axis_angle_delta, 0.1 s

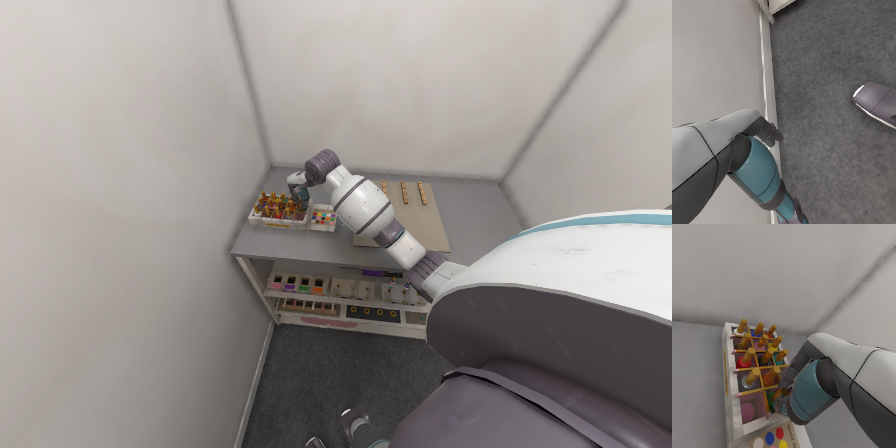R 727 -261 936, 4 0 -100, 98 19 4, 3, tips 22 40 153, 25 71 155, 9 56 78. L 78 366 272, -48 25 -84, -85 9 51, 119, tips 22 14 152, 30 -130 154, 6 -130 154. Base. Head -32 49. Camera 102 -41 1541, 56 -35 -75, -52 -85 0

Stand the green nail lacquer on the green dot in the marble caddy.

right position: 0.0 0.0 -0.1; gripper: 0.4; thumb: 0.0 0.0 0.0; index: 0.0 0.1 0.0; middle: 0.0 0.0 0.0
left position: 0.0 0.0 0.0; index: 0.0 0.0 0.0; middle: 0.0 0.0 0.0
base: 0.0 0.0 0.0
head: 0.1 0.0
